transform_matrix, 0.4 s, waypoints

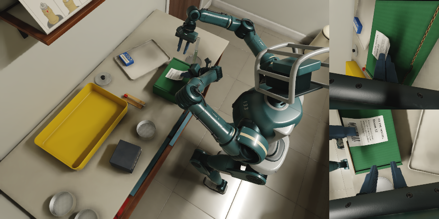R 557 -158 168, -2 35 -93, 100 6 0, 28. L 478 -53 109, 78 5 -62, -62 -4 -78, 0. Base. Camera 199 660 1071, 22 -43 -88, -84 -54 5
right matrix: -0.052 0.998 -0.020 0.557 0.934 0.056 0.354 -0.158 0.355 0.000 -0.935 0.168; gripper: 0.028
left matrix: 0.061 -0.619 0.783 0.478 -0.998 -0.040 0.046 -0.053 0.003 -0.785 -0.620 0.109; gripper: 0.000
base: 0.000 0.000 0.000

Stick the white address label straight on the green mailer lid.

right matrix: -0.042 0.999 -0.021 0.548 0.936 0.047 0.348 -0.086 0.348 -0.005 -0.937 0.109
left matrix: 0.061 -0.619 0.783 0.474 -0.998 -0.041 0.046 -0.054 0.003 -0.784 -0.620 0.093
